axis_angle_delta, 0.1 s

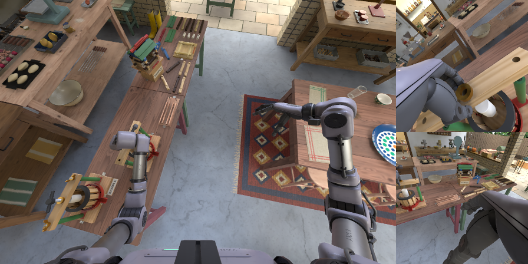R 461 -292 459, -26 42 -87, 86 52 0, 96, tips 15 -12 123, 26 105 124, 5 106 125, -16 106 122, -40 102 103. L 427 401 258, 2 -1 -100, -22 -97 1, 31, tips 15 -23 124, 23 -70 125, 5 -70 125, -12 -42 56, -28 -39 51. Base. Head 0 69. Camera 216 0 981, 36 0 -93, 0 -100 0

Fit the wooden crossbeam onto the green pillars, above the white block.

right position: 0.0 0.0 0.0; thumb: 0.0 0.0 0.0
left position: -0.1 0.0 -0.4; gripper: 1.7; thumb: 0.4 -3.7 -1.5; index: -0.1 1.9 -0.6; middle: 0.0 2.0 -0.8; ring: 0.0 0.1 0.0; little: 0.0 0.0 0.0
